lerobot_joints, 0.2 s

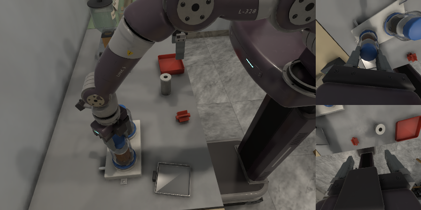R joints -16 10 24 124 0 22 16, 331 -113 302, 0 0 -100, 0 -100 0, 94. L joints -2 59 16 66 0 39 142, 558 174 175, 0 0 -100, -64 -77 0, 46. Torso joints 853. Base. Camera 431 506 709, -1 -65 -76, -100 8 -5
{"right_j1.pos": -15.7, "right_j2.pos": 10.1, "right_j3.pos": 24.4, "right_j4.pos": 123.6, "right_j5.pos": -0.1, "right_j6.pos": 21.9, "right_j7.pos": 15.8, "right_grip.pos": 100, "left_j1.pos": -1.7, "left_j2.pos": 58.6, "left_j3.pos": 16.0, "left_j4.pos": 66.3, "left_j5.pos": 0.1, "left_j6.pos": 38.9, "left_j7.pos": 141.9, "left_grip.pos": 49, "t1.pos": 853.4, "forward.pos": 0.0, "left.pos": 0.0, "turn_left.pos": 0.0}

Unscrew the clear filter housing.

{"right_j1.pos": -15.7, "right_j2.pos": 10.1, "right_j3.pos": 24.4, "right_j4.pos": 123.6, "right_j5.pos": -0.1, "right_j6.pos": 21.9, "right_j7.pos": 15.7, "right_grip.pos": 100, "left_j1.pos": -1.8, "left_j2.pos": 58.5, "left_j3.pos": 16.2, "left_j4.pos": 66.2, "left_j5.pos": 0.0, "left_j6.pos": 38.9, "left_j7.pos": 162.5, "left_grip.pos": 39, "t1.pos": 853.4, "forward.pos": 0.0, "left.pos": 0.0, "turn_left.pos": 0.0}
